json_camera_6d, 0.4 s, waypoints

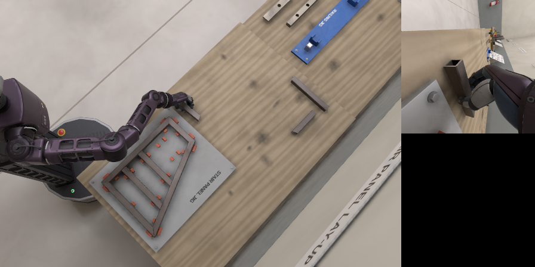R -62 -115 1555, 47 56 68, 62 -76 19, 20, tips 13 22 104, 18 54 106, 3 55 105, -11 51 103, -23 50 92. Base. Camera 2347, 0 -25 -97
{"arm": {"position": [-0.062, -0.115, 1.555], "rotation": [-0.626, -0.336, 0.704, 0.624, -0.757, 0.194], "gripper": 0.020, "thumb": [0.013, 0.022, 0.104], "index": [0.018, 0.054, 0.106], "middle": [0.003, 0.055, 0.105], "ring": [-0.011, 0.051, 0.103], "little": [-0.023, 0.050, 0.092]}, "base": [0.000, 0.000, 0.000]}

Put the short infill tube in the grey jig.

{"arm": {"position": [-0.075, -0.097, 1.499], "rotation": [-0.625, -0.337, 0.704, 0.625, -0.757, 0.192], "gripper": 0.005, "thumb": [0.014, 0.041, 0.099], "index": [0.017, 0.043, 0.102], "middle": [0.003, 0.052, 0.104], "ring": [-0.010, 0.046, 0.101], "little": [-0.023, 0.050, 0.092]}, "base": [0.000, 0.000, 0.000]}
